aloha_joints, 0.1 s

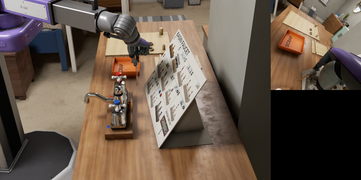R joints 27 89 192 37 -94 -97, 670 -198 156, 0 1 -100, 34 94 1, 0, tips 16 36 121, 16 61 122, 7 33 70, -8 29 64, -17 31 56. Torso joints 708. Camera 832 -1480 824, -11 84 -53, 99 11 -4
[0.479, 1.553, 0.192, 0.648, -1.641, -1.688, 0.00, 0.016, 0.036, 0.121, 0.016, 0.061, 0.122, 0.007, 0.033, 0.070, -0.008, 0.029, 0.064, -0.017, 0.031, 0.056, 0.708]

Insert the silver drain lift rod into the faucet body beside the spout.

[0.546, 1.565, 0.232, 0.609, -1.785, -1.858, 0.00, 0.018, 0.051, 0.115, 0.018, 0.047, 0.118, 0.007, 0.033, 0.070, -0.009, 0.029, 0.062, -0.016, 0.031, 0.058, 0.708]
